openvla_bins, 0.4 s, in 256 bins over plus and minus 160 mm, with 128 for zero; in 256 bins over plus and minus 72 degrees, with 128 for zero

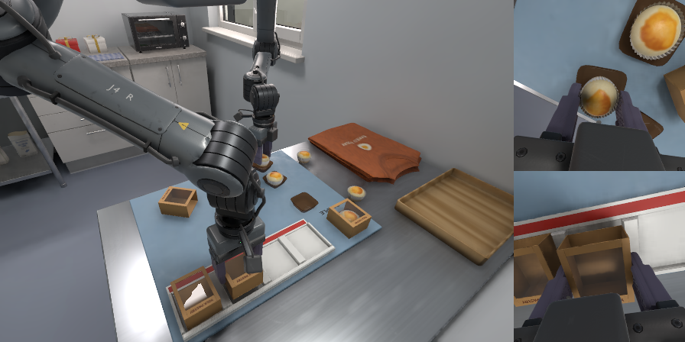R -38 193 514, -1 80 60, 85 -30 42, 68. L 19 -49 862, -1 80 60, -58 48 -66, 44. Base. Camera 532, 1 -80 -59

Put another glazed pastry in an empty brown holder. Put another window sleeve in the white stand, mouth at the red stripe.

128 138 136 127 128 128 229 128 136 134 128 128 128 202 128 128 128
